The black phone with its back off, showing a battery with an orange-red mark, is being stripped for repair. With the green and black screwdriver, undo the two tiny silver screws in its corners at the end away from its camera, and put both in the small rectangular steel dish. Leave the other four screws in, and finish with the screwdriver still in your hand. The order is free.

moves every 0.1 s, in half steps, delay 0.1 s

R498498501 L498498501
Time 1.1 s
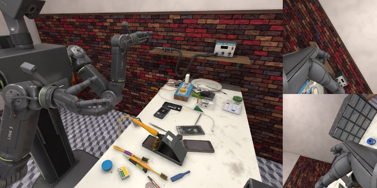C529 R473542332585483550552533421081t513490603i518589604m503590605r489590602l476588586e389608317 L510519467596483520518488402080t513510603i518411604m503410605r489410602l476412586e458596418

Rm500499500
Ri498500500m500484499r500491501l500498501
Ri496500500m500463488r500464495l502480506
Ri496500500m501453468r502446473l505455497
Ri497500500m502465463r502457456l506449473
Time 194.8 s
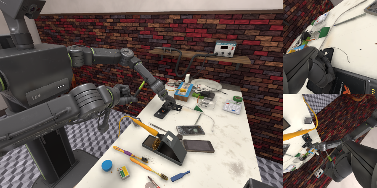C529 R495563358589523538456525586000t515532589i515552591m506538553r492535548l483533545e402555289 L548637448500600500403500475000t514466590i516456591m506464558r492466552l482467547e472557484

hold
L497498499502500492500
L496498500506500481500
L496498500508500473500
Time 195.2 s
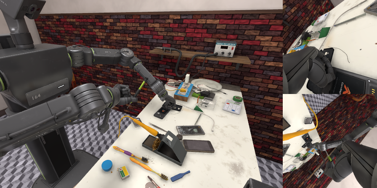C529 R495564358589523538456525586000t515532589i515552591m506538553r492535548l483533545e402555289 L548637448502600500403502475000t514466590i516456592m506464557r492465550l482466546e472557484

L496498500510500467500
L496498500509500466500
L497498499509500466500
L497498499506500469500i501504498
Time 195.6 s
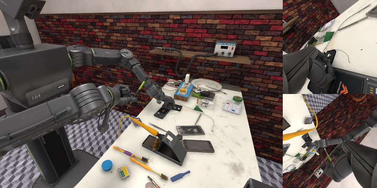C529 R495563359589523538456525586000t515532589i515552591m506538553r492535548l483533545e402555289 L548637448519598505405520475000t515466590i516456592m506464557r492465550l482466546e471559486

L497498499506500477500
L497498499503500485500t500495498i501505497
L497496499502500492500
L499492498
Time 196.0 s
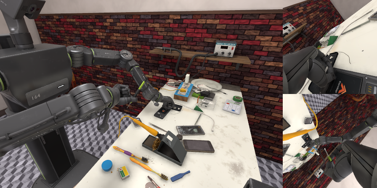C529 R495563358589523538456525586000t515532589i515552591m506538553r492535548l483533545e402555289 L548636448531595508409532476000t515466590i516456592m506464557r492465550l482466546e470561486

L497486499t501495498
L497486499
R496498500
L498494501
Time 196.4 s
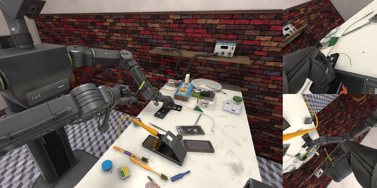C529 R495564359589523538456525586000t515532589i515552591m506538553r492535548l483533545e402555289 L548635448532594508409533476000t515466591i516456592m506464557r492465550l482466546e470561487

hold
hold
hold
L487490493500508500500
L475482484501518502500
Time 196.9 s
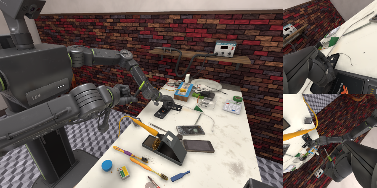C529 R495564359589523538456525586000t515532589i515552591m506538553r492535548l483533545e402555289 L548635448532594508409533476000t515466591i516456592m506464557r492465550l482466546e470560487

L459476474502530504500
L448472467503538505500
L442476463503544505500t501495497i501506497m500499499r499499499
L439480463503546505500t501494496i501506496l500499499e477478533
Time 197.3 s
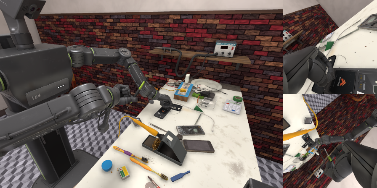C529 R495564359589523538456525586000t515532589i515552591m506538553r492535548l483533545e402555289 L542631444531595504405532491000t515465591i516457592m506464557r492465550l482466546e467558491

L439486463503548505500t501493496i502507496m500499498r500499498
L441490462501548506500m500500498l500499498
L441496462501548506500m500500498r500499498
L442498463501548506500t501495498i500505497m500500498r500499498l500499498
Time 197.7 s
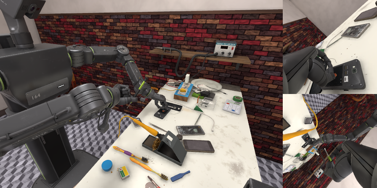C529 R495564359589523538456525586000t515532589i515552591m506538553r492535548l483533545e402555289 L533629438529596498406529517000t515465590i517457592m506463554r492464549l482465544e463555497

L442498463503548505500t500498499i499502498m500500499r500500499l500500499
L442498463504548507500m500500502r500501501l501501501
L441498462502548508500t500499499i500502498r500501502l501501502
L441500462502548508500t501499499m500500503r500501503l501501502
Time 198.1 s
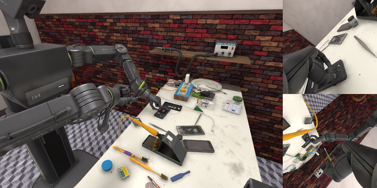C529 R495564359589523538456525586000t515532589i515552591m506538553r492535548l483533545e402555289 L523629431524597493413525542000t514465590i516456592m506463554r492465548l482465543e460554500

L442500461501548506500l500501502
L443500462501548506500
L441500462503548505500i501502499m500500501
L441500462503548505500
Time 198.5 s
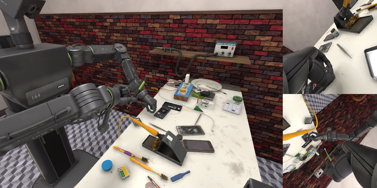C529 R495564359589523538456525586000t515532589i515552591m506538553r492535548l483533545e402555289 L514629425518598488427521564000t514466590i516457591m506463556r492465550l482467546e458553502

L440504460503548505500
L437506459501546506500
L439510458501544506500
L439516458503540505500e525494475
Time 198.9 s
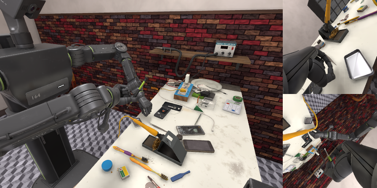C529 R495564359589523538456525586000t515532589i515552591m506538553r492535548l483533545e402555289 L504630419512598486446518582000t515466590i517456592m506463557r492465551l482467546e459551501

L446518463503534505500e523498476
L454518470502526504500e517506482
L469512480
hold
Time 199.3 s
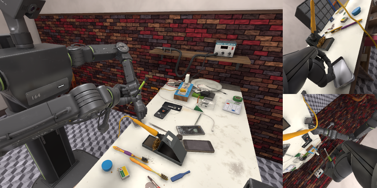C529 R495564359589523538456525586000t515532589i515552591m506538553r492535548l483533545e402555289 L496633413507599485461516591000t515466590i517456592m506463557r492465551l482467546e462551498

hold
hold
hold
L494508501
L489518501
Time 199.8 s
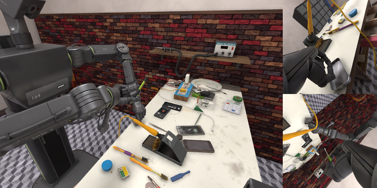C529 R495564359589523538456525586000t515532589i515552591m506538553r492535548l483533545e402555289 L495634412506599485463516591000t515466590i517456592m506463557r492465551l482467546e463552497

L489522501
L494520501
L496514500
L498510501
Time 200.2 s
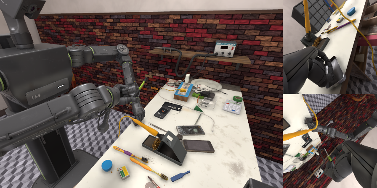C529 R495564359589523538456525586000t515532589i515552591m506538553r492535548l483533545e402555289 L494637412506599485463516591000t515466590i517456592m506463557r492465551l482467546e463554497

L497504499
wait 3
Lt500499499i500501499m500500501r500500501
Lt500503500i500497500m500501503r500500502l500500501
Lt500507500i499493500m500501504r500501504l500501503
